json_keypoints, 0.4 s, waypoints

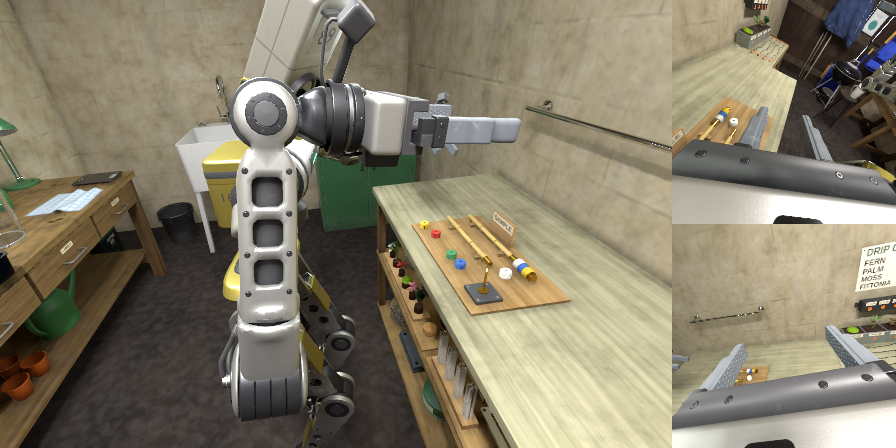R 335 -378 537, 96 26 -13, 27 -96 6, 110. L 445 158 334, 24 -91 -34, -93 -32 18, 44. Base. Camera 225 -748 627, -9 87 -49, 100 6 -7
{"right": {"points": [220.0, -408.4, 552.8, 317.7, -315.1, 533.6, 352.3, -440.2, 541.3]}, "left": {"points": [415.9, 267.1, 375.1, 415.3, 148.1, 339.7, 474.9, 168.5, 328.2]}, "base": [0.0, 0.0, 0.000]}

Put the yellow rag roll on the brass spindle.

{"right": {"points": [220.1, -408.4, 552.7, 317.8, -315.2, 533.6, 352.3, -440.3, 541.3]}, "left": {"points": [388.6, 291.4, 335.9, 418.6, 190.7, 269.7, 463.9, 233.7, 255.8]}}
